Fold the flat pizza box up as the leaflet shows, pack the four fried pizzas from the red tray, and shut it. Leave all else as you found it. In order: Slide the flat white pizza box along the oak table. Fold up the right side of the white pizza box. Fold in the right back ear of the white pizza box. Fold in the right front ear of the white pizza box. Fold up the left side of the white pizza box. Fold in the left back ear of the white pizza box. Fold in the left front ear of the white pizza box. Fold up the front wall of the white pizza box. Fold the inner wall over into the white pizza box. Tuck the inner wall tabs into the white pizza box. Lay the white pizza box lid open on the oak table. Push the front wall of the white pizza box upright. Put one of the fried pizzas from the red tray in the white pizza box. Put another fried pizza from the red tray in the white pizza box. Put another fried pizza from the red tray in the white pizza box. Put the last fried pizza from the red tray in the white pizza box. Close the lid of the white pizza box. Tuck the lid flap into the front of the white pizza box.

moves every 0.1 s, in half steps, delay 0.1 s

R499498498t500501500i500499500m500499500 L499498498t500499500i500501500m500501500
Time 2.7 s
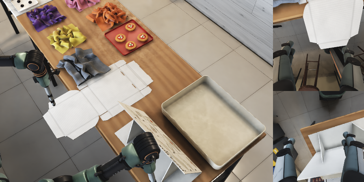C556 R505774345500600500460500592126t500425646i512574647m488574647e436741315 L387793454500600500540500408126t500575645i512426647m488426647e308728448

R496480500510514493500t500509500i500491500m500491500 L525494501497508495500t500491500i500509500m500509500
R489454505523536482500t500512500i500488500m500488500 L566486503494522487500t500488500i500512500m500512500
R489444510531550481500t500511500i500489500m500489500 L594476501493530481500t500489500i500511500m500511500
R491446513531552487500t500508499i500490499m500490499 L602472499491532478500t500492500i500511500m500511500
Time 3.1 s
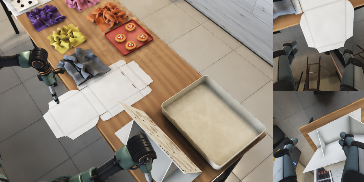C556 R504766347512598513482489598108t500436646i512562647m488562647e432744311 L400791454508600496527494404109t500564646i512438647m488438647e317735446

R494454514530550497500t500506500i500489500m500489500 L598470497492532479500t500493500i500511500m500511500
R494458519532550502500t500506500i500489500m500489500 L598464495494534478500t500494500i500511500m500511500
R499466521530548508500t500506500i500489500m500489500 L593460490495534476500t500494500i500511500m500511500
R499468521529548515500t500507500i500496500m500496500 L591456487495534476500t500494500i500504500m500504500
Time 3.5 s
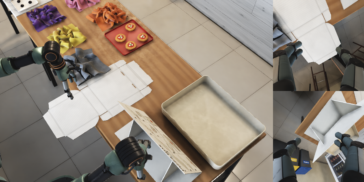C556 R503758351519594527514470594091t500443646i512551647m488551647e430745308 L419785453520597488504487401091t500557646i512449647m488449647e329742443

R500470522529548519500t500508500i500496500m500496500 L589450486498534477500t500493500i500504500m500504500
R502474523528548522500t500508500i500497500m500497500 L587446482499534476500t500492500i500503500m500503500
R502478523528548526500t500501500i500495500m500495500 L585442479499534474500t500499500i500504500m500504500
R500478522527546529500t500512500i500486499m500486499 L583440478499534474500t500488499i500514499m500514499
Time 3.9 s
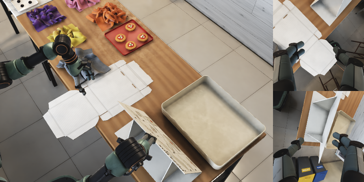C556 R504752357518590540551457575077t500452646i512545647m488545647e433744306 L439774450532592478475486404077t500548646i512454647m488454647e346746441

R500478522526546532500t500502500i500499500m500499500 L578436478501534475500t500498500i500501500m500501500
R500480522526544534500t500509499i500495499m500495499 L573436476501534475500t500496500i500502500m500502500
R498480523525544539500t500497499i500506500m500506500 L571430472503534474500t500502500i500494500m500494500
R497480521524544540500 L567430470503534474500
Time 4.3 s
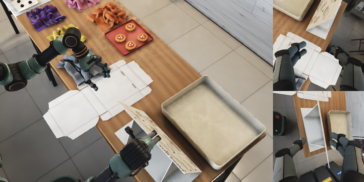C556 R504747364510584554585465538064t500459645i512539646m488539646e437742304 L459758444543584467446495416068t500544646i512459647m488459647e367745438

R495480518521540539500t500496500 L561432470504532476500i500497500m500497500
R493480517519536535500 L550436471505528478500
R493484512514528529500 L535448476502520481500
R493490508510516520500 L522466485501514488500
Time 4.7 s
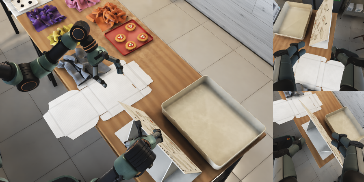C556 R503744367505578562598484512072t500455645i512544646m488544646e439741303 L471746438548578460431507428072t500545646i512456647m488456647e378742436

R495494504505508511500 L510482493501508493500
hold
hold
R497498499
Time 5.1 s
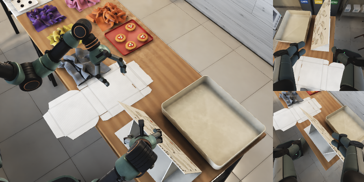C556 R503743368503576565599491506072t500455645i512544646m488544646e439740302 L473743437550576458427510432072t500545646i512456647m488456647e381740436

hold
L497498499
R495496498
L496496500
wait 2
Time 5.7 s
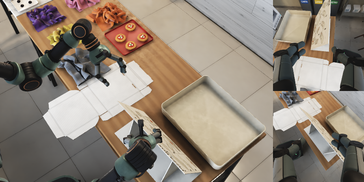C556 R502743368503576565599490506072t500455645i512544646m488544646e439740302 L473743437550576458428510432072t500545646i512456647m488456647e381741436

hold
B500499501
B500496503
B501493505
B501489508
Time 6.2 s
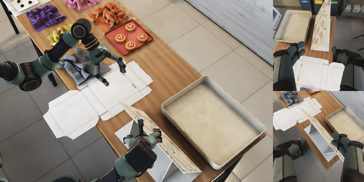C556 R502742368503576564599490507072t500455645i512544646m488544646e440740301 L472743437550576458428510431072t500545646i512456647m488456647e381741435

B501486510
L500498496 B501482513
B502478516
L498498496 B502475519
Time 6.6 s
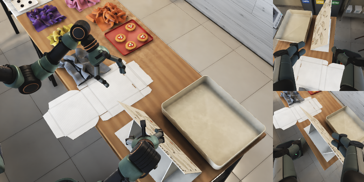C556 R504743367501576565599490510072t500455645i512544646m488544646e444740299 L472743435551576460430510429072t500545646i512456647m488456647e381741431

B502472521
B503468523
B503466525
B503463528
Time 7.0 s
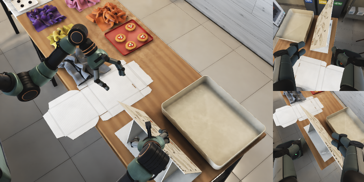C556 R509742366497576564598490516072t500455645i512544646m488544646e453740294 L472743431554576463435510425072t500545646i512456647m488456647e381741422

B504459530
B505455532
B504454534
B505451537
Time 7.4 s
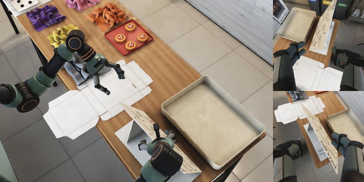C556 R515742364491576564596490525072t500455645i512544646m488544646e466740287 L473743426557576468442510419072t500545646i512456647m488456647e383741408

B505448539
B506445540
B506442542
B506440544
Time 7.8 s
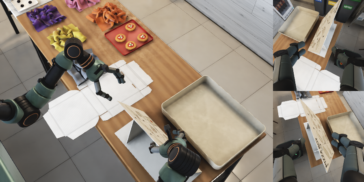C556 R523742363484576562593490536072t500455645i512544646m488544646e483740281 L474743420560576475452510413072t500545646i512456647m488456647e387741391

B506439546
B507436548
B507435548
B508432550
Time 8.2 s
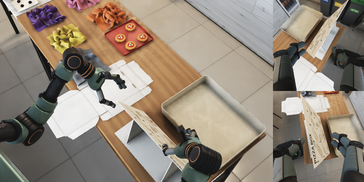C556 R533742363475576560587490548072t500455645i512544646m488544646e505740276 L477742412563576484464510407072t500545646i512456647m488456647e395741372

B508431551
B508430552
B508430552
B508428553
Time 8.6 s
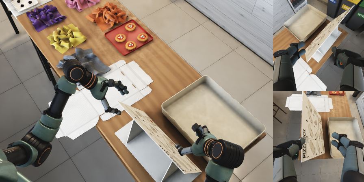C556 R544743364466576555578490561072t500455645i512544646m488544646e530740274 L481743404565576494479510403072t500545646i512456647m488456647e406741351

B508427554
B509425555
B509425555
B509426555
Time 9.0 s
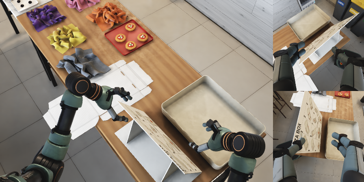C556 R556742368458576549567490574072t500455645i512544646m488544646e557740276 L486742396565576505495510401072t500545646i512456647m488456647e422741332

B508426555
B509424556
B509424556
B509425556
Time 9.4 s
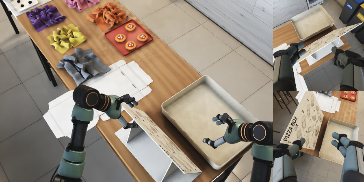C556 R567742373450576541554490584072t500455645i512544646m488544646e583740283 L494743390563576516512510401072t500545646i512456647m488456647e441741315

B508426555
B509427554
B509428553
B508428553
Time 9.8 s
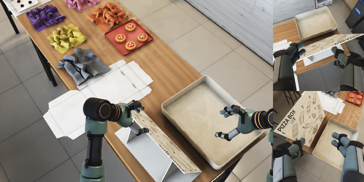C556 R577742380444576532539490592072t500455645i512544646m488544646e608740294 L503742384559576526529510405072t500545646i512456647m488456647e462741302

B508428554
B508432551
B508431551
B507433549
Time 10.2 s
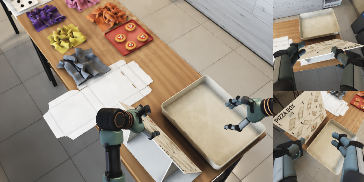C556 R585742388439576522523490597072t500455645i512544646m488544646e629740309 L511742380555576535544510411072t500545646i512456647m488456647e484741293

B507434549
B507437547
B506440544
B506442543
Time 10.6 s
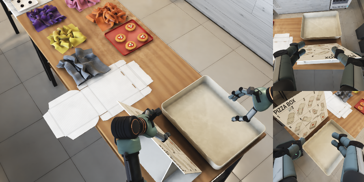C556 R592743397437576513509490599072t500455645i512544646m488544646e647740325 L519742378549576543557510418072t500545646i512456647m488456647e506741287

B506444541
B506445541
B505448539
B505451537
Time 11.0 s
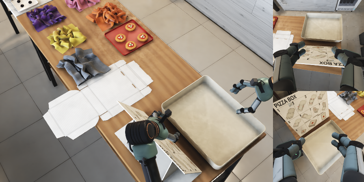C556 R596743405436576505496490599072t500455645i512544646m488544646e660740341 L526743377543576549567510426072t500545646i512456647m488456647e525741286

B504455533
B504457531
R498498496 B504460529
B503463528
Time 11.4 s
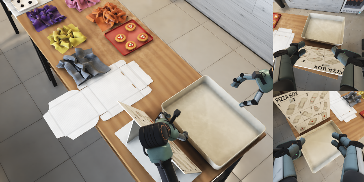C556 R599743413435576498485491598072t500455645i512544646m488544646e669740356 L533742377537576553574510434072t500545646i512456647m488456647e541741286

B503466526
B503469523
B503472520
B502475518
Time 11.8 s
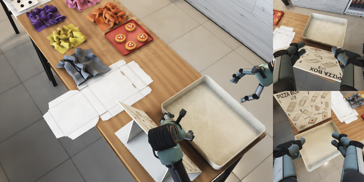C556 R600743418436576493478490597072t500455645i512544646m488544646e675740367 L537742378533576556579510440072t500545646i512456647m488456647e552741287

B501479516
B501482513
B501486510
B501490508
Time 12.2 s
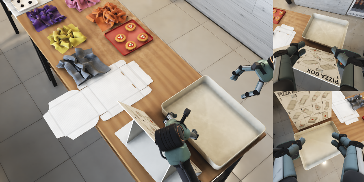C556 R601743422436576489472490596072t500455645i512544646m488544646e679740375 L540742378530576558582510444072t500545646i512456647m488456647e561741289

B501493505
B500497502
B500498502
B500496503
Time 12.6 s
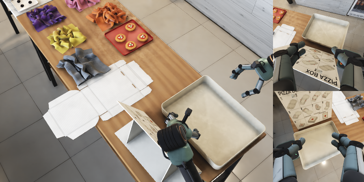C556 R601743423436576488471491595072t500455645i512544646m488544646e680740377 L541743379529576558583510445072t500545646i512456647m488456647e562741289

B500492506
L504498500 B500488509
B500483512
B501479515
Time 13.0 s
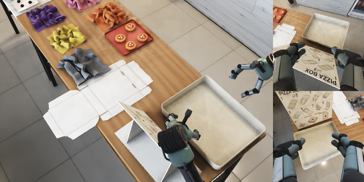C556 R600742423437576488470490595072t500455645i512544646m488544646e680740379 L541743378528576559584510447072t500545646i512456647m488456647e565741289

B501475517
B501472520
B501469523
B501465525
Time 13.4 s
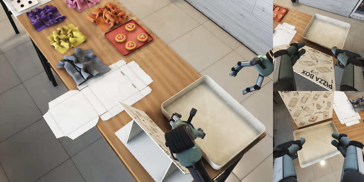C556 R602743428438576484464490593072t500455645i512544646m488544646e685740389 L546743379525576560587510452072t500545646i512456647m488456647e576741292

B501461528
B501458530
B502454533
B502451535
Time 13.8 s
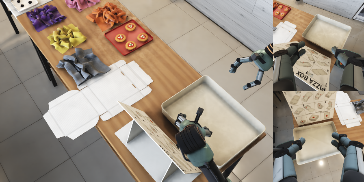C556 R603742433439576479457490590072t500455645i512544646m488544646e688740399 L550743379520576562590510458072t500545646i512456647m488456647e586741295

B502448538
B503445540
B503444540
B503440543
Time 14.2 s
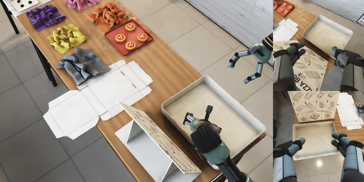C556 R604743440442576472447490584072t500455645i512544646m488544646e692740417 L558743382513576564595510469072t500545646i512456647m488456647e602741301

B503438545
B503436546
B503434548
B504433548
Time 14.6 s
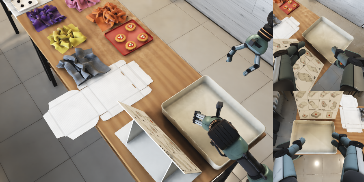C556 R604743450446576464436490576072t500455645i512544646m488544646e695740438 L566743385504576565598510482072t500545646i512456647m488456647e621741312

B504432549
B504428552
B504428552
B504427552
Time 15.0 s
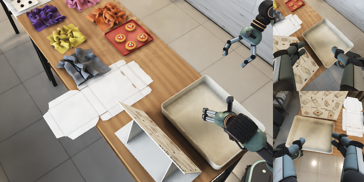C556 R602743461453576456424490564072t500455645i512544646m488544646e693740469 L576743391493576565600510499072t500545646i512456647m488456647e645741331

B504426553
B505427553
B505427553
B505425554
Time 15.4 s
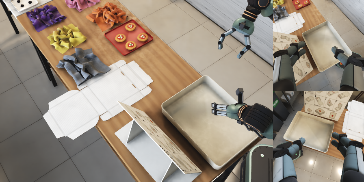C556 R599742471460576449415490553072t500455645i512544646m488544646e688740488 L584742398483576563599510514072t500545646i512456647m488456647e658741345

B504426554
B504426554
B504427553
B504427552
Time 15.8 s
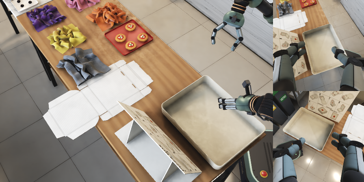C556 R593743481469576443408490538072t500455645i512544646m488544646e679740513 L590743406473576559595510530072t500545646i512456647m488456647e673741367

B504428552
B504429551
B504431550
B504432549
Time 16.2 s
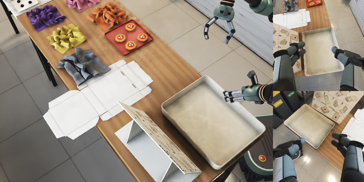C556 R587743490478576439403490522072t500455645i512544646m488544646e666740535 L596743416464576554589510545072t500545646i512456647m488456647e684741390

B504433548
B504434548
B503437546
B503439544
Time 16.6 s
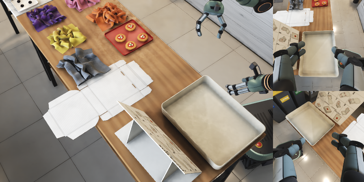C556 R578743498489576436401490506072t500455645i512544646m488544646e647740557 L600743426456576547580510559072t500545646i512456647m488456647e691741418

B503441542
B503445540
B502448538
B502450536
